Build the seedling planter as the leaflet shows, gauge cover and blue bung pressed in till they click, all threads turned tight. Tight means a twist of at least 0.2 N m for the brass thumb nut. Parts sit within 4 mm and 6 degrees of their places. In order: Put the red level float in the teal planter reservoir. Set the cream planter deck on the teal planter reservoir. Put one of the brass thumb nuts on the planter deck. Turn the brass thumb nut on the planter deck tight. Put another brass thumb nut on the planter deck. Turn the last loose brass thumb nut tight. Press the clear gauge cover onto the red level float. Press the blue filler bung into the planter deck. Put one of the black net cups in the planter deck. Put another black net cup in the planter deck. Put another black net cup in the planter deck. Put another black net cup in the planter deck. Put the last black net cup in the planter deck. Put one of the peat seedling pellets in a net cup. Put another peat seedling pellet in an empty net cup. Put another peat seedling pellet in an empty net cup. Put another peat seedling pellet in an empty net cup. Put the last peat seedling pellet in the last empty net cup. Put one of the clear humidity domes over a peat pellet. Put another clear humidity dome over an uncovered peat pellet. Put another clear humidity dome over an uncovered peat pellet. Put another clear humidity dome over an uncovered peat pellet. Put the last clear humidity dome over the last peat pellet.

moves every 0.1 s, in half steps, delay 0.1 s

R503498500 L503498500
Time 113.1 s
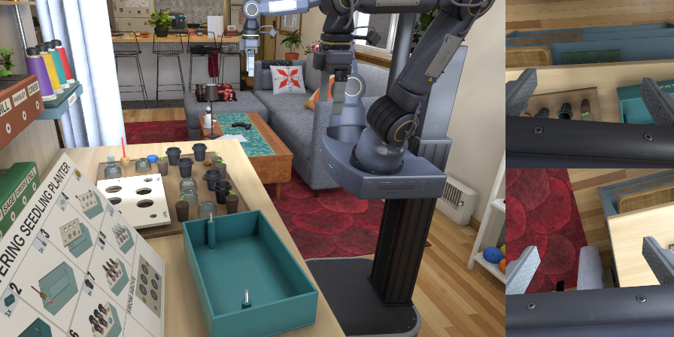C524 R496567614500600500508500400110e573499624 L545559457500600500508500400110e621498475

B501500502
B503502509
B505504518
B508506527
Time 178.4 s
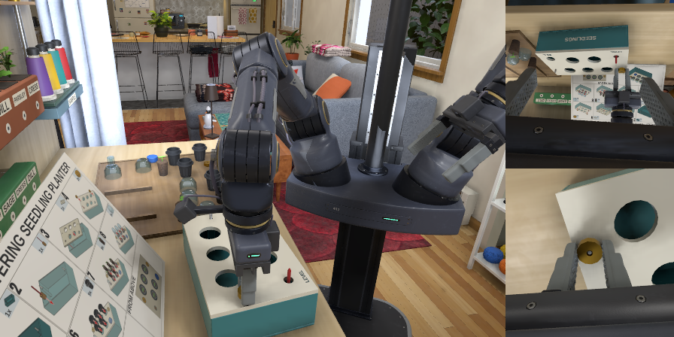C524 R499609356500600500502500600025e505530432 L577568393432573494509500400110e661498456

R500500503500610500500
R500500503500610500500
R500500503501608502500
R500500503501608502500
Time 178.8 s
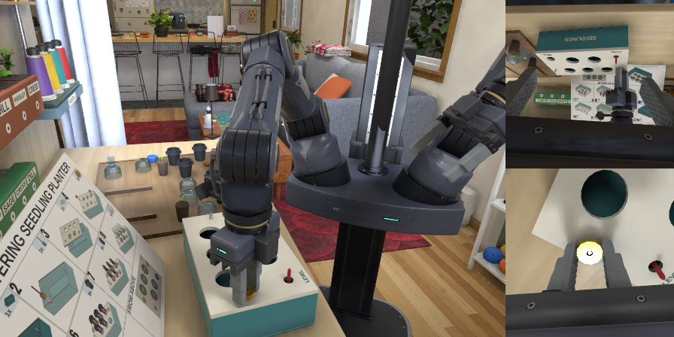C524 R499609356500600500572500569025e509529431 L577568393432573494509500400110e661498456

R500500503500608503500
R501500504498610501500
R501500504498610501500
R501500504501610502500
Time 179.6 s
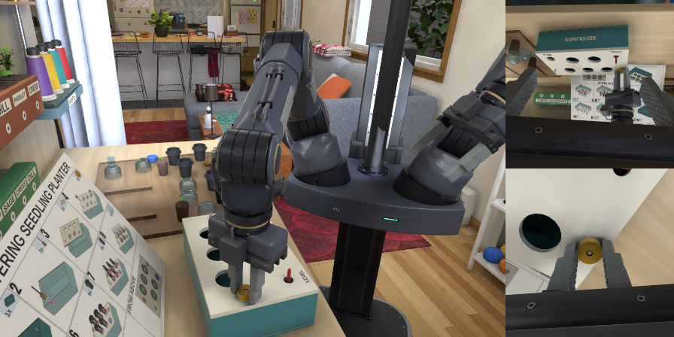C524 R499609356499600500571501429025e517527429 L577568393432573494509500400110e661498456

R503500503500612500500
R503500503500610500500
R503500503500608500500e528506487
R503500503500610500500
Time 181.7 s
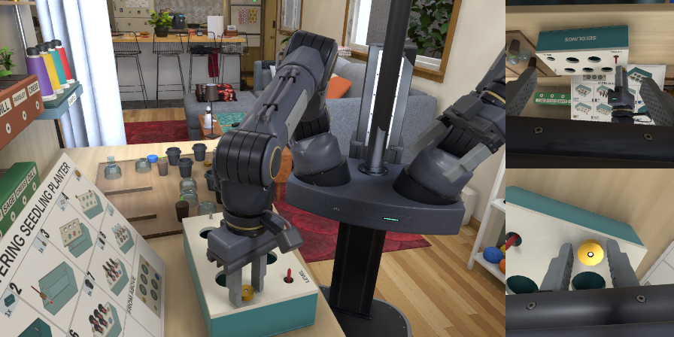C524 R499609356500600501442501419035e525528426 L577568393432573494509500400110e661497456

R500498503502390499500
R500498503502392499500
R500498503500392500500
R500500503499392498500
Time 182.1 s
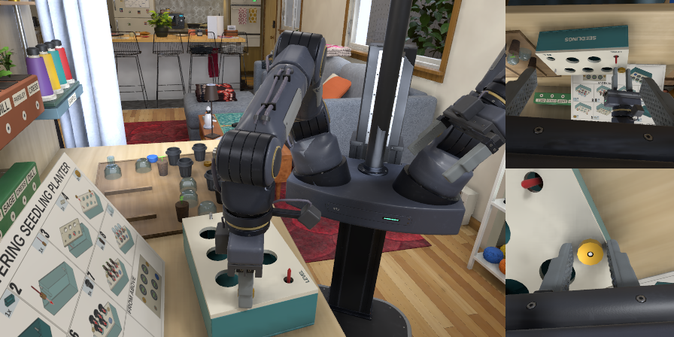C524 R499609356500600502506502400035e521528427 L577568393432573494509500400110e661497456

R500500503500392500500
R498498501500392500500
R500498500500392500500
R501498502502390499500
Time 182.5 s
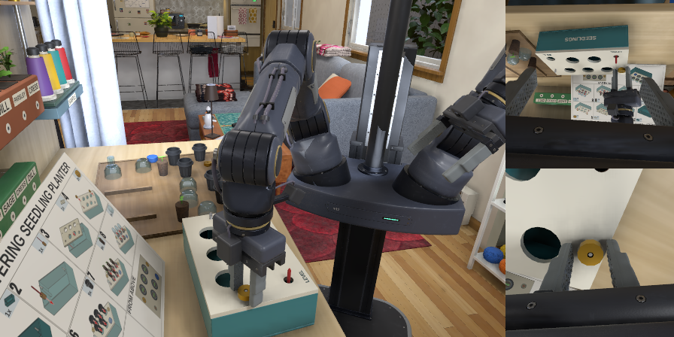C524 R499609356499600501580501440035e516527429 L577568393432573494509500400110e661497456

R501498502502390499500
R500498503500392500500
R500500503499392498500
R500500503500390500500
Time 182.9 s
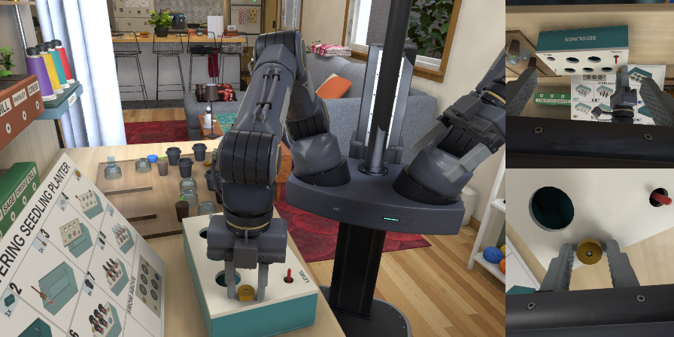C524 R499610356499600500599501515035e511528430 L577568393432573494509500400110e661497456

R498498501500390500500
R501498502500388500500
R501498502500392500500
R500498503500394500500
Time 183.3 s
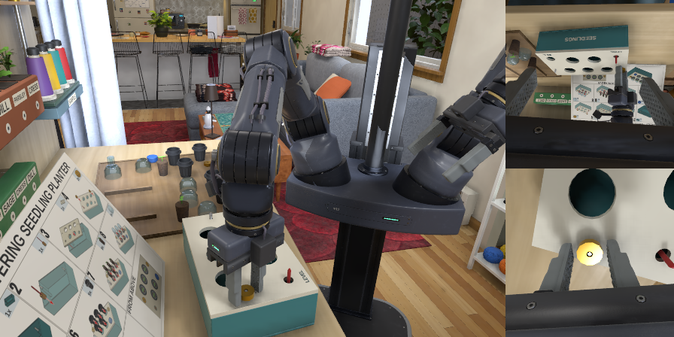C524 R499610356499600500560500580035e507529431 L577568393432573494509500400110e661497456

R500498503500390500500
R500498503502392499500
R501498502502390499500
R500500503499392498500
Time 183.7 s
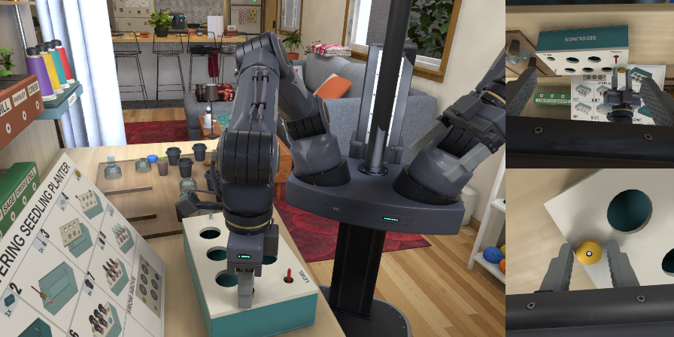C524 R499609356500600500495500600035e504531432 L577568394432573494509500400110e661497456

R501500502499390498500
R500498503500390500500
R501498502500396500485
R500500503500430500500
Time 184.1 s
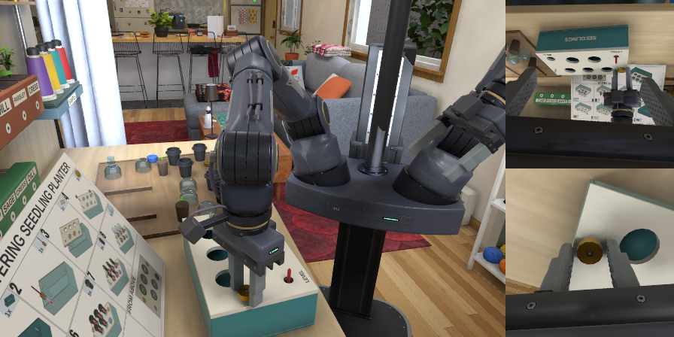C524 R499609356500600500427500568035e500533432 L577568394432573494509500400110e661497456

R501500502500468500500
hold
hold
hold
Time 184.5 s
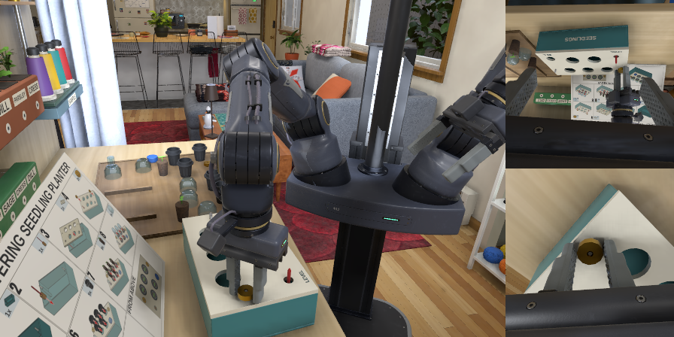C524 R499610356500600501409500541026e499534432 L577568394432573494509500400110e661497456

hold
R501498502499500498492
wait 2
R501498502500542500500
R501498502500586500500
R501498502500608500500
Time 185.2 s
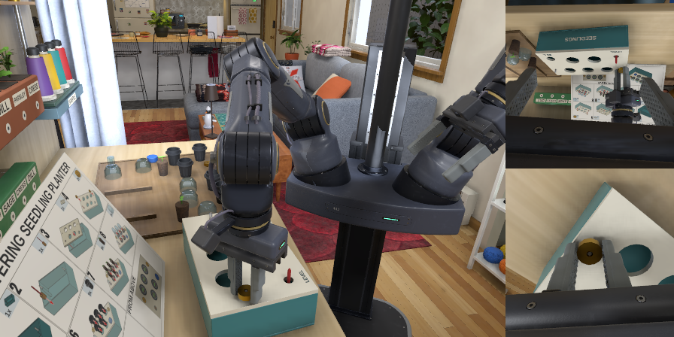C524 R499610356500600501424500565025e500533432 L577568394432573494509500400110e661497456

R501498502498610501500
R500498503498610501500
R500498503498608501500
R500498503500608500500
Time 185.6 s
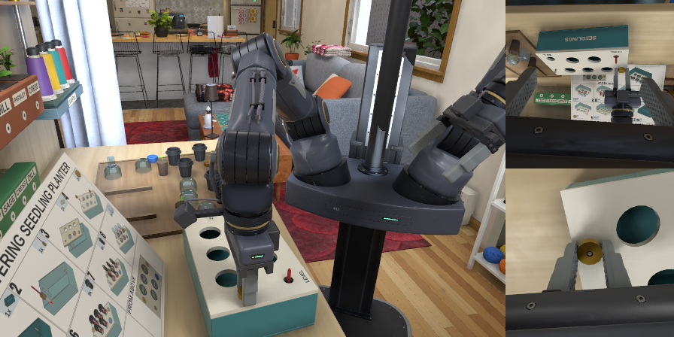C524 R499610356500600500492500600025e503531432 L577568393432573494509500400110e661497456

R500498503500608500500
R500498503500610500500
R500498503501608502500
R500498503501610502500
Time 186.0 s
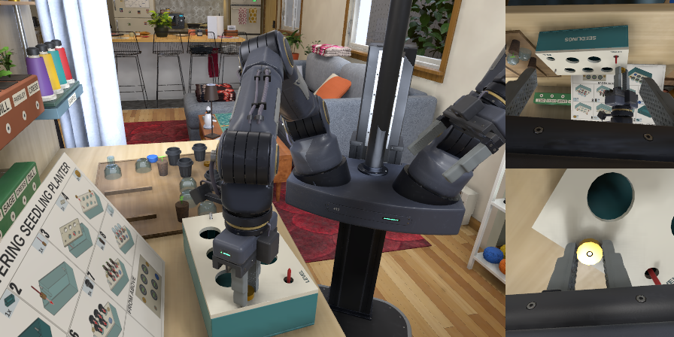C524 R499610356500600500564500577025e507529431 L577568393432573494509500400110e661497456

R500498503500610503500
R500498503498608501500
R501498504498610501500
R501498504500610500500
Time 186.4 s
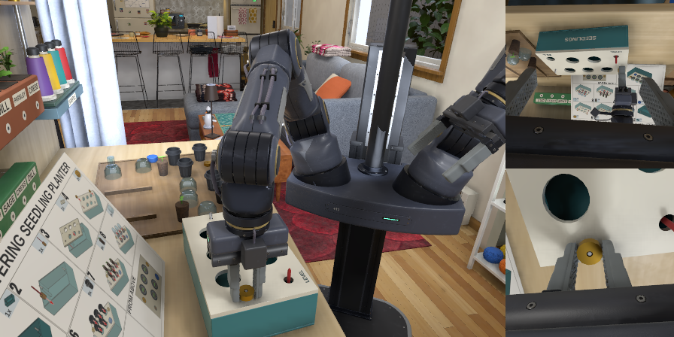C524 R499610356500600500600500509025e512528430 L577568393432573494509500400110e661497456

R501498504501608502500
R501498504501610502500
R501498504500610500500e529502488
R501498504500610500500
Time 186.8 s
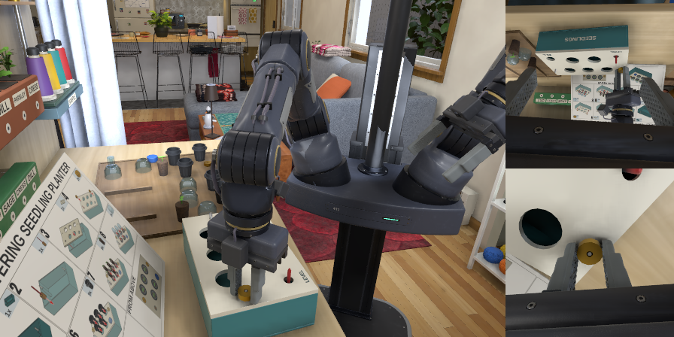C524 R499610356500600500577501437025e516527429 L577568393432573494509500400110e661497456

R501498504501610502500
R501498504501608502500
R501498504500608500500
R503498503500606500500
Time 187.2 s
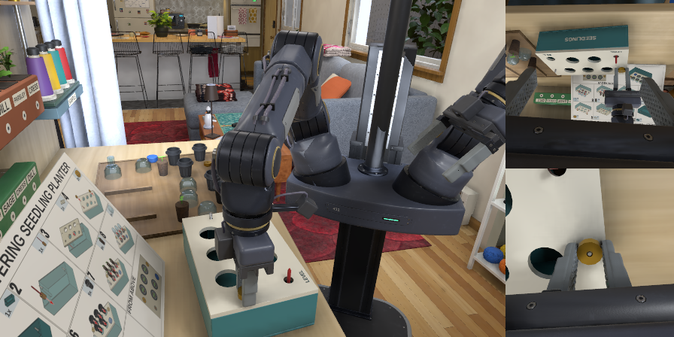C524 R499610356500600501510501401025e521528427 L577568393432573494509500400110e661498456

R503498503500610500500
R503498503500610500500
R503498503500610500500
R503498503500610500500
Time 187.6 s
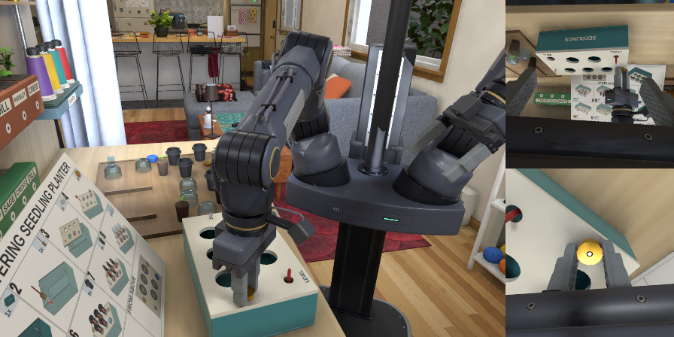C524 R499610356500600501438501422025e526528426 L577568393432573494509500400110e661498456

R503498503501604502510
R501498502501572502500
R501498502500532500500
hold
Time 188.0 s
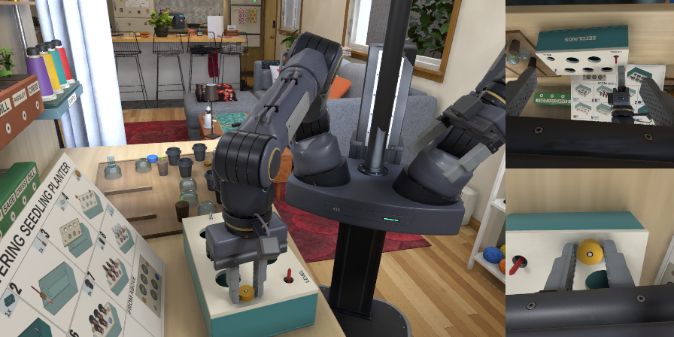C524 R499610356500600501407501463035e528529425 L577568394432573494509500400110e661498456

hold
R500500503
R500500503
hold
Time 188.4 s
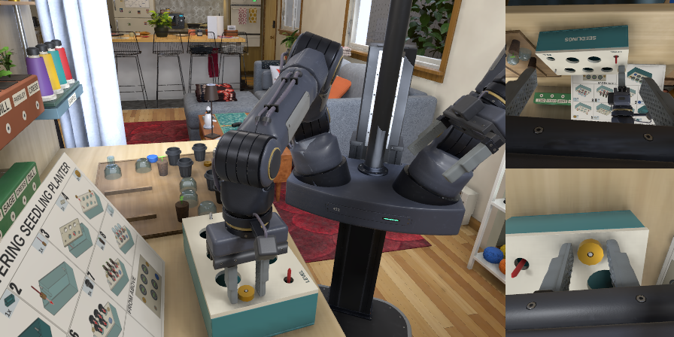C524 R499610356501600501407501464035e528529425 L577568393432573494509500400110e661498456

hold
R500498503500458500500
R500498503500414500500
R498498501500392500500
R498498501500392500500
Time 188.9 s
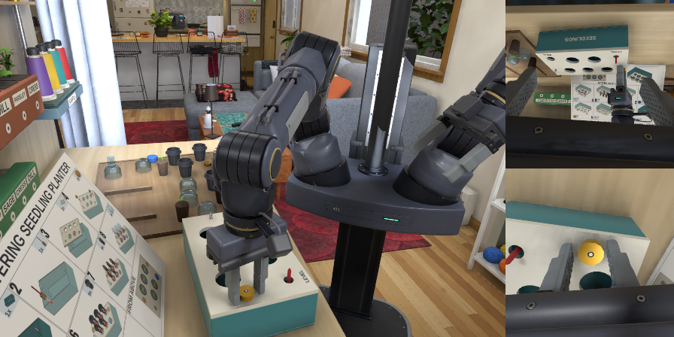C524 R499610356500600501421501438035e527529425 L577568393432573494509500400110e661498456

R500498503499390498500
R501498504500390497500
R500500503502390499500
R498498501500392500500
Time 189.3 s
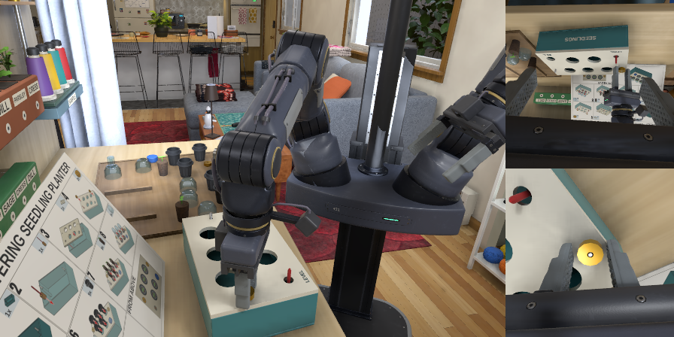C524 R499610356500600501497501400035e521528427 L577568394432573494509500400110e661498456

R500498503500392500500
R500498503500390500500
R501500502500392500500
R501498502499390498500
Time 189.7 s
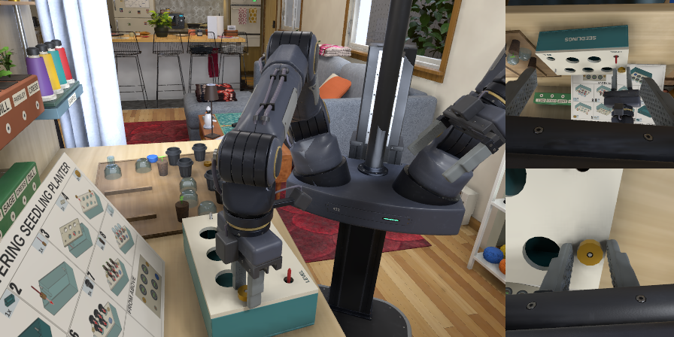C524 R499610356499600501568501427035e517528429 L577568394432573494509500400110e661498456

R500498503500390500500
R498498501500392500500
R501500502502390499500
R500498503502390499500
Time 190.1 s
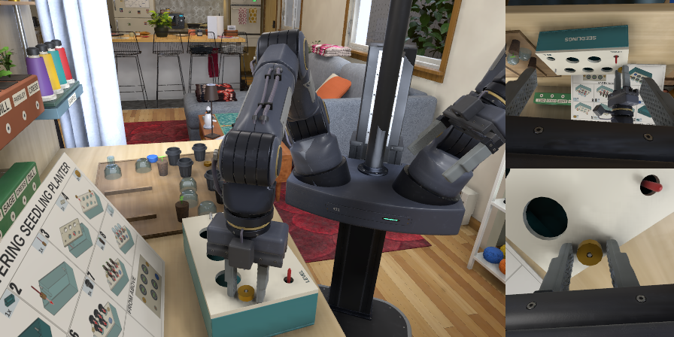C524 R499610356499600500600501496035e512528430 L577568394432573494509500400110e661498456

R500498503500390500500
R500498503500392500500
R500498503500392500500
R501498502499392498500
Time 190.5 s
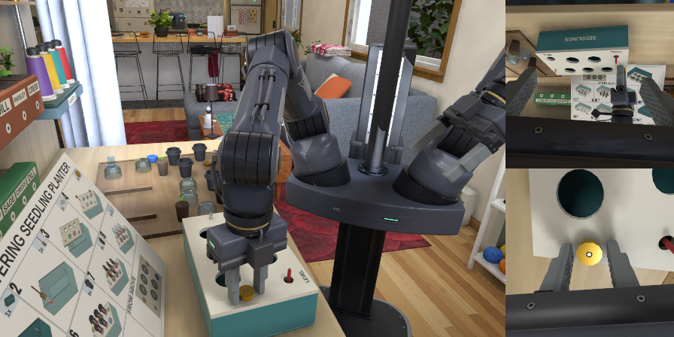C524 R499610356499600500580500561035e509529431 L577568394432573494509500400110e661498456

R501498502499392498500
R501498502500392500500
R498500501500392500500
R500500503500390500500
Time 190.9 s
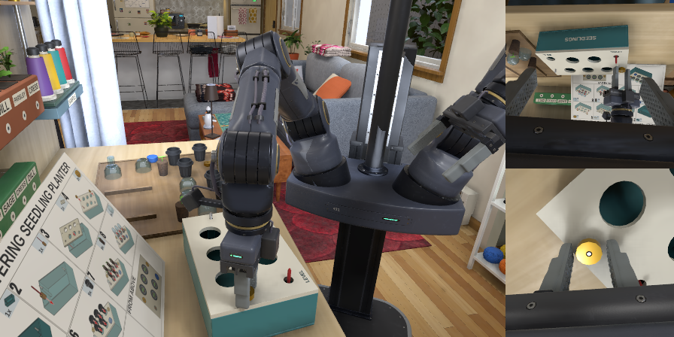C524 R499610356500600500505500600035e503531432 L577568394432573494509500400110e661498456

R500498503500392500500
R501498502500392500500
R501500502500392500500
R501500502500396500485
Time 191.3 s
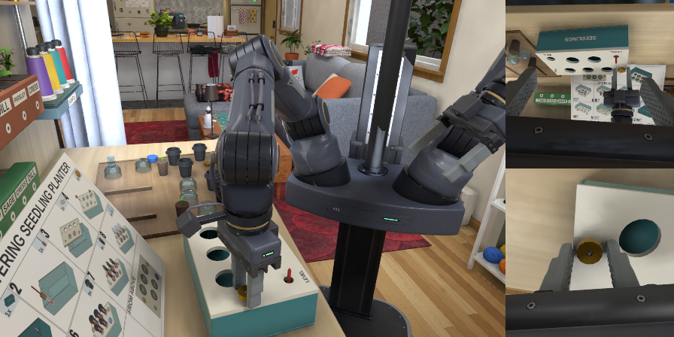C524 R499610356500600500434500575035e500533432 L577568394432573494509500400110e661498456

R500498503502428499500
R500498503502466499500
hold
hold
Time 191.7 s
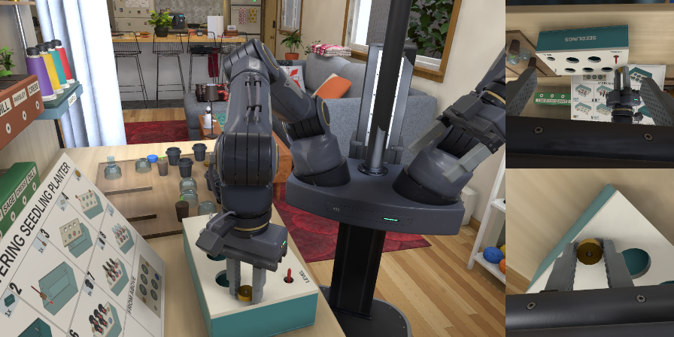C524 R499610356500600501409500540026e498534432 L577568393432573494509500400110e661498456

hold
R501498502498500501492
hold
hold
R501498502500544500500
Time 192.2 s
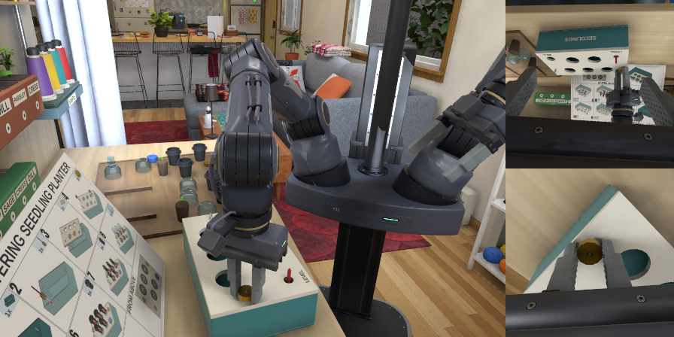C524 R499610356500600501408500540025e499534433 L577568394432573494509500400110e661498456

R501500502500588500500
R501500502500610500500
R501500502500610500500
R500500503498612501500
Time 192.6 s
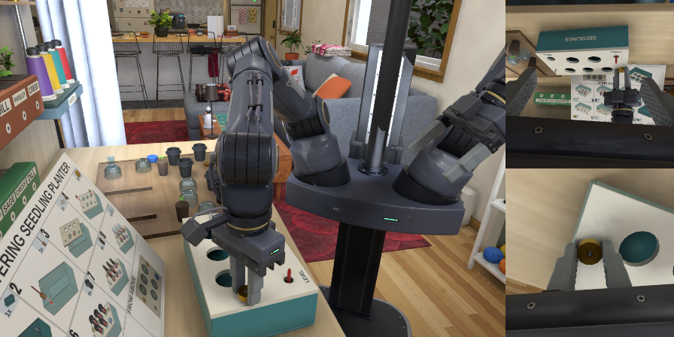C524 R499610356500600500446500584025e501532432 L577568394432573494509500400110e661498456

R500500503498614501500
R500500503500612500500
R500500503500610500500
R500500503500614500500
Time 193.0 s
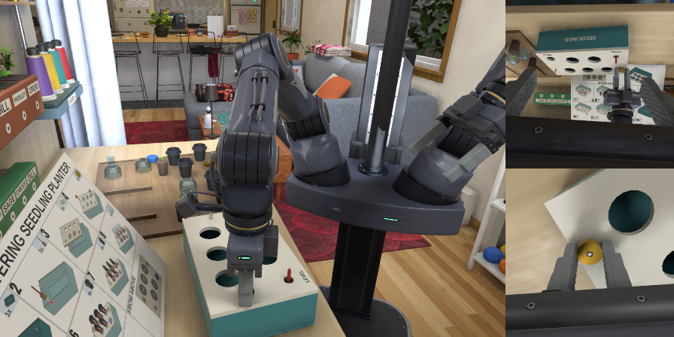C524 R499610356500600500523500597025e505530431 L577568393432573494509500400110e661498456

R500500503501612502500
R500500503501610502500
R500500503501614502500
R500500503498614501500
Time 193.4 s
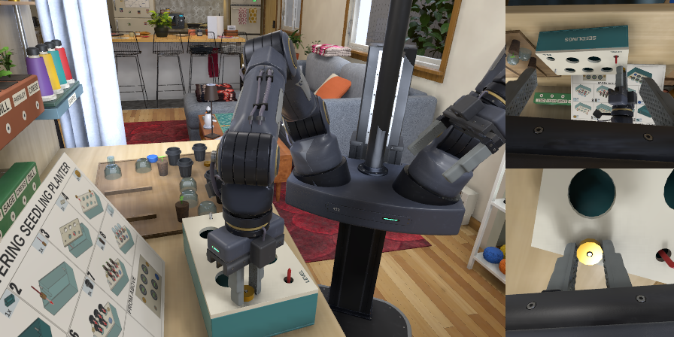C524 R499610356500600500586500551025e510529430 L577568393432573494509500400110e661498456

R500500503498612501500
R501500504501610502500
R501500504501610502500
R501500504501610502500e531500490
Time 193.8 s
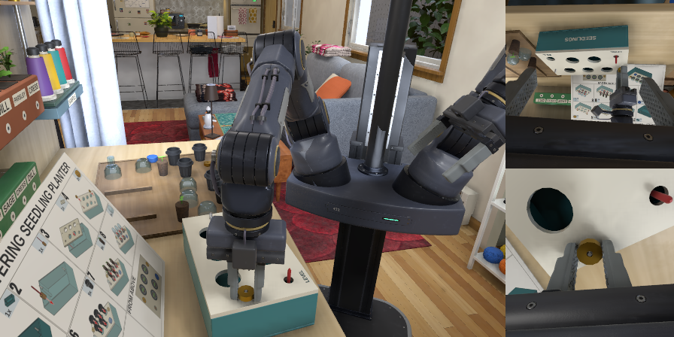C524 R499610356500600500596500473025e514528429 L577568393432573494509500400110e661498456

R501500504501610502500
R501500504501610502500
R501500504501608502500
R501500504501590502500
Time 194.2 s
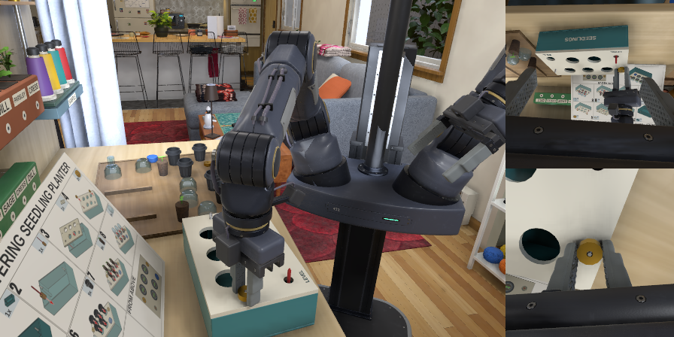C524 R499610356500600500549501413025e519528428 L577568393432573494509500400110e661498456

R501500504501566502500
R503500503500556500500
R503500503500554500500
R503500503500552500500
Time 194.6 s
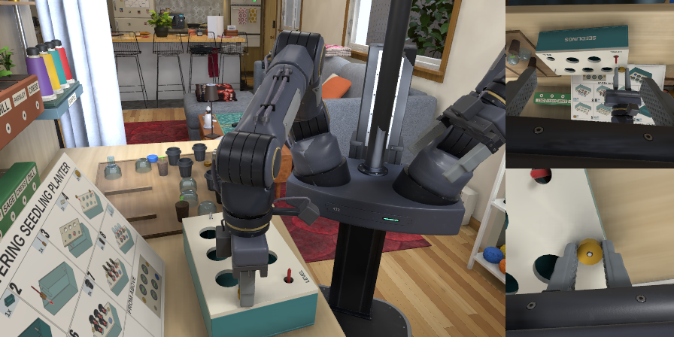C524 R499610356500600501502501400025e522528427 L577568393432573494509500400110e661498456

R503500503500554500500
R503500503500554500500
R503500503500552500500
R503500503500534500500
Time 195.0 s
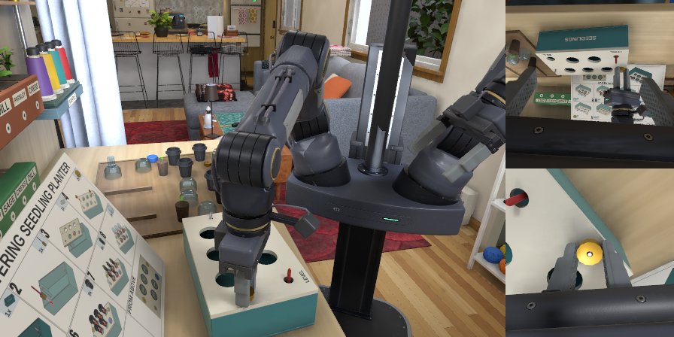C524 R499610356500600501465501406026e524528427 L577568394432573494509500400110e661498456

hold
hold
hold
R498500504502502499511
hold
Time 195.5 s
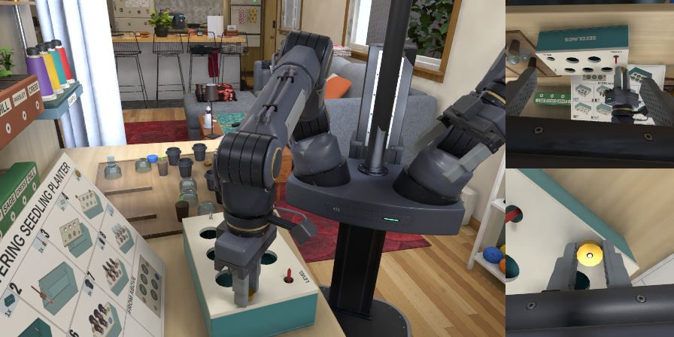C524 R499610356500600500456500410026e524528426 L577568393432573494509500400110e661498456

hold
hold
hold
R501498502500500500500
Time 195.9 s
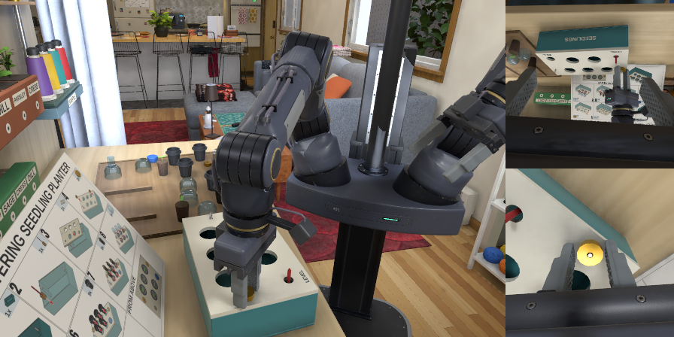C524 R499610356500600501455501410037e524528426 L577568393432573494509500400110e661498456

R501482507
R499452514
R491442542500500500504
R482460584500498500500
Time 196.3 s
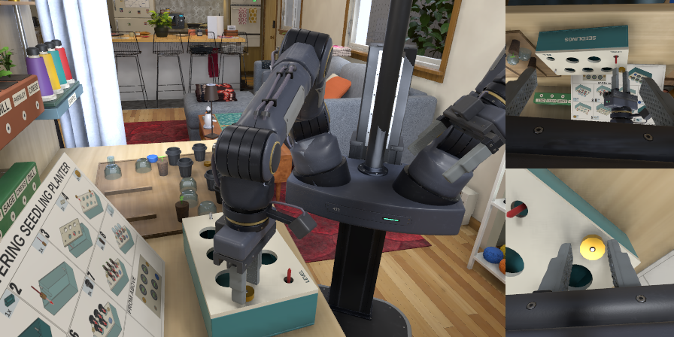C524 R498604358500600501455501410041e524523430 L577568393432573494509500400110e661498456

R477486617500496500500
R475498630500496500500
R474504633500496500500
R474508633
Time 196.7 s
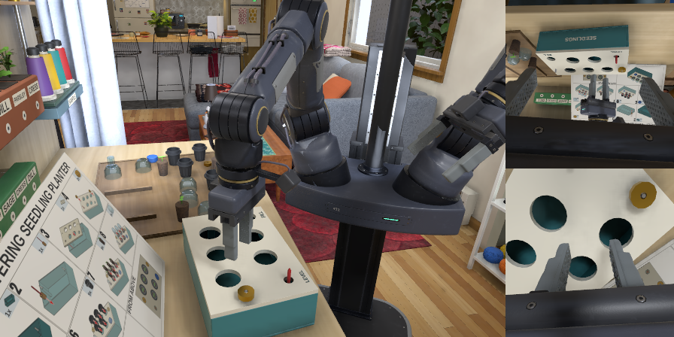C524 R494602378500600501457501410041e523511443 L577568394432573494509500400110e661498456

R474508636
R474506633503496500500
R473506631
R473508634500496500500
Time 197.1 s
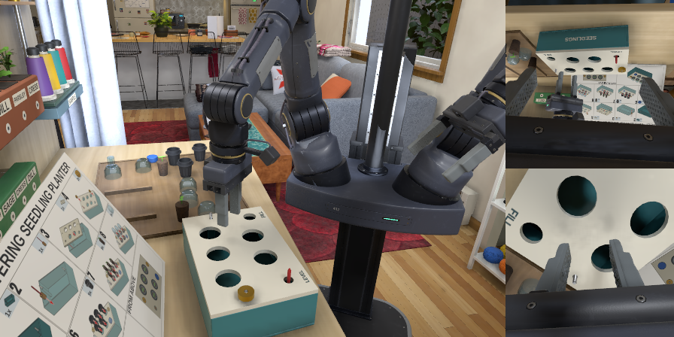C524 R488603408500600501460501409041e517499467 L577568394432573494509500400110e661498456

R474506633
R474506633500496500500
R475506630
R473506631503498500500
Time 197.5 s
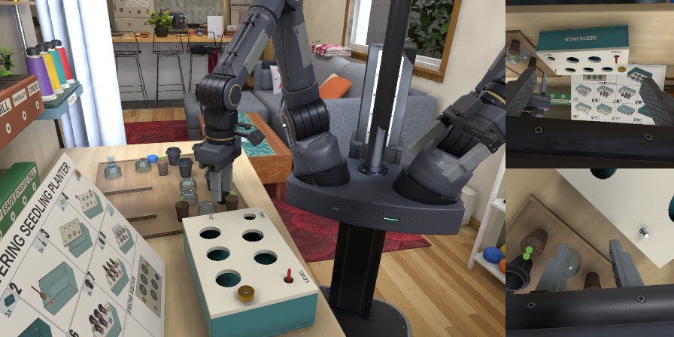C524 R482605435500600500462500408041e512496490 L577568394432573494509500400110e661498456

R473506631503498500500
R473506631503496500500
R474506633
R475506630501498502500e510536628
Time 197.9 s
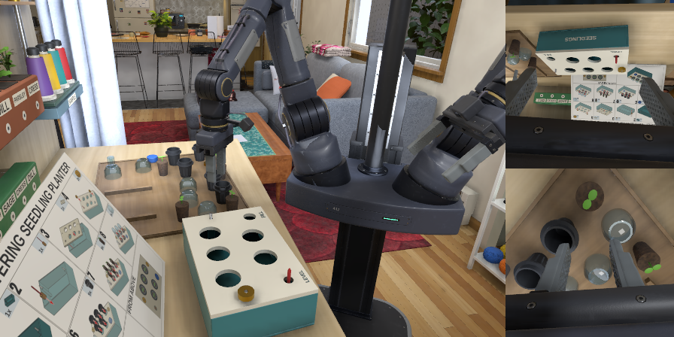C524 R477607459500600500464501407041e509499510 L577568394432573494509500400110e661498456

R471506633501498502500e525540621
R471506633e537540605
R473504634503498500500
R473504634503496500500
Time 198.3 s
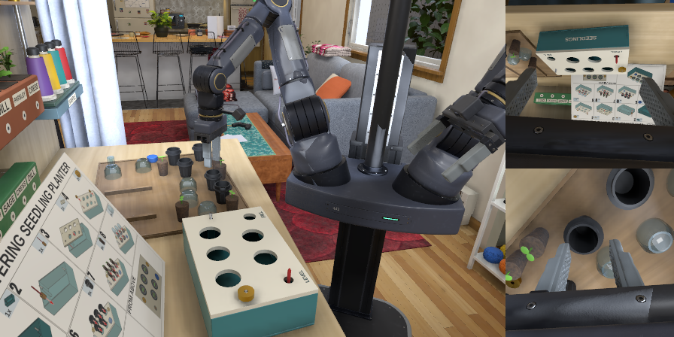C524 R470609489500600500466500406041e516509540 L577568394432573494509500400110e661498456

R471504633e548534562
R472506630501498502500e541534554
R476504616e534530542
R480502594503498500500e525522529
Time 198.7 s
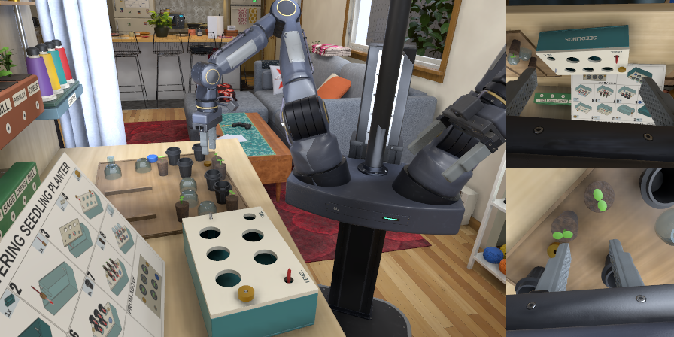C524 R465610515500600500468500405041e525516552 L577568394432573494509500400110e661497456

R487500561
R492498531
hold
R500498500
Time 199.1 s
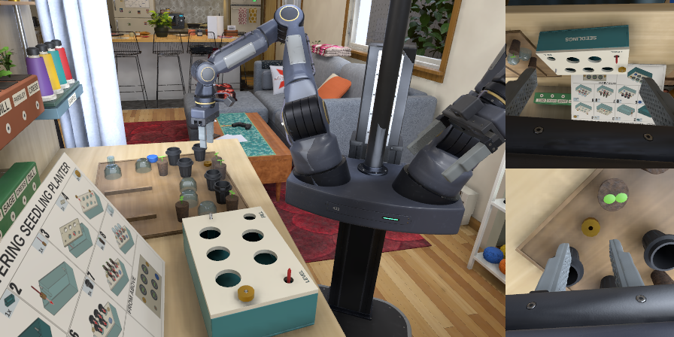C524 R462611526500600501469501405041e526518554 L577568394432573494509500400110e661497456

hold
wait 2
R500500497
hold
hold
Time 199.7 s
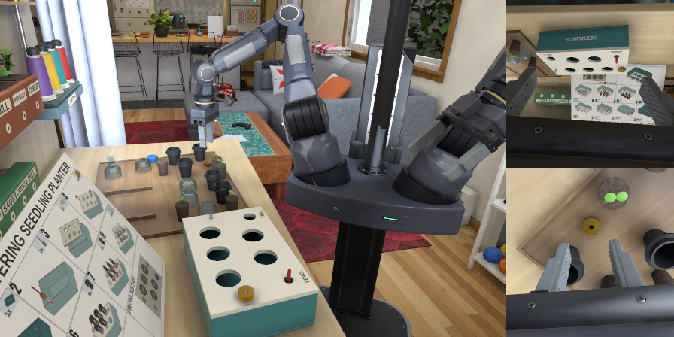C524 R462611526500600501469501405041e526518554 L577568394432573494509500400110e661497456

hold
R502526499
R502554499
R500570500
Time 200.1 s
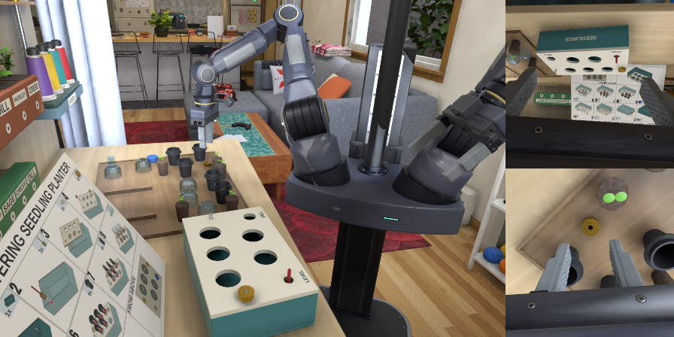C524 R462614526500600501469501405041e523519554 L577568394432573494509500400110e661497456

R500568500e463526516
R502554499e472526516
R502536499e481518508
R501516502e491506502
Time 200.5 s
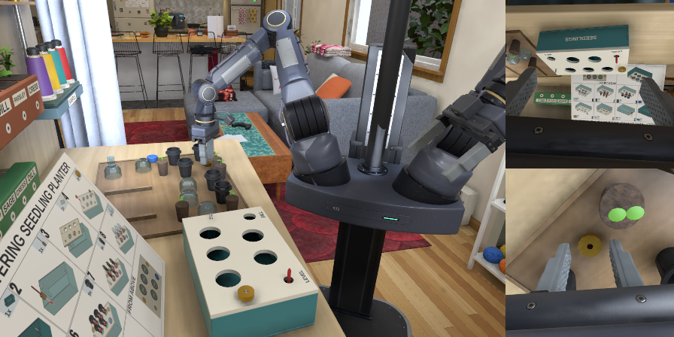C524 R462627526500600501469501405041e517523557 L577568394432573494509500400110e661498456

R500504500e498502501
Re498500501
R500500500500500500478
hold
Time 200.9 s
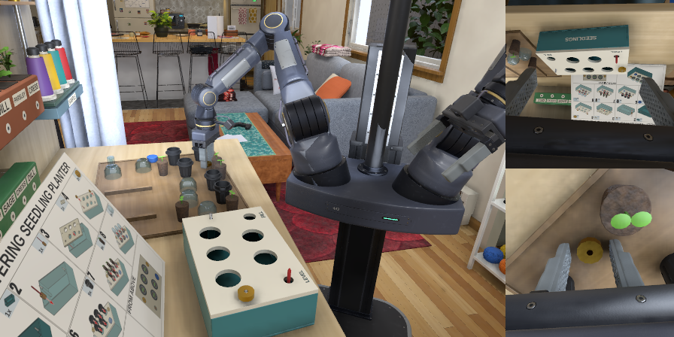C524 R462629526500600501469501405041e516524557 L577568394432573494509500400110e661497456

hold
hold
hold
hold
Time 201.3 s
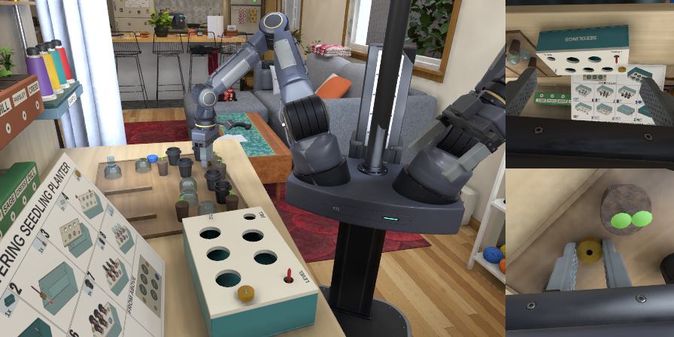C524 R462629526500600501469501405025e516524557 L577568394432573494509500400110e661497456

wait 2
R502464499500500500490
R502430499
R504404489
R505402478500496500500e544472483
